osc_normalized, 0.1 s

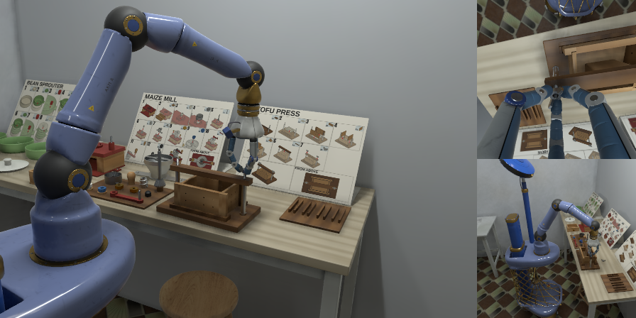R 495 -179 1013, 0 1 -100, 54 84 1, 12, tips 0 -15 147, 11 7 146, -12 7 147. Base. Camera -423 -722 1363, 81 50 -29, 53 -84 4

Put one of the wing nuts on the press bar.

[0.000, 0.000, 0.000, 0.000, 0.000, 0.000, 1.00, 0.000, 0.000, 0.000, 0.000, 0.000, 0.000, 0.000, 0.000, 0.000, 0.000, 0.000, 0.000]
